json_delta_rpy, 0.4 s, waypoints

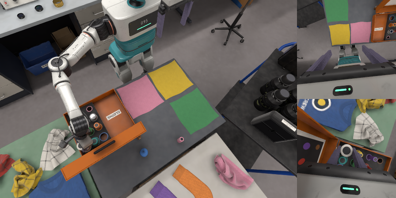R 501 -650 967, 4 -34 -94, -99 -13 0, 47. L 373 -9 1339, 0 0 -100, 0 -100 0, 128. Base. Camera 758 -439 1849, -29 26 -92, 58 81 5

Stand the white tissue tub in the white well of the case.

{"right": {"position": {"x": 0.0, "y": 0.0, "z": -12.0}, "rotation": {"roll": 0.4, "pitch": -0.1, "yaw": 0.8}, "grip": 0.34}, "left": {"position": {"x": -0.2, "y": 0.3, "z": 0.0}}, "base": {"forward": 0.1, "left": 0.0, "turn_left": 0.0}}
